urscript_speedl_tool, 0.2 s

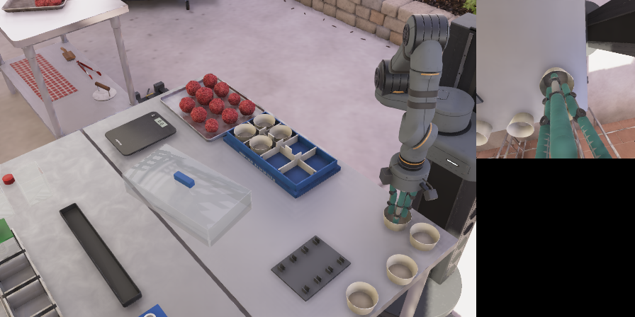R 409 1053 932, 0 100 1, 37 -1 93, 27. Base. Camera 1092, -3 66 75, 100 5 0

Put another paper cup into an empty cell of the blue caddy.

speedl(in_tool([0.000, 0.000, 0.024, 0.00, 0.00, 0.00]), a=5)
rq_move(178)
set_base([0.000, 0.000, 0.00])
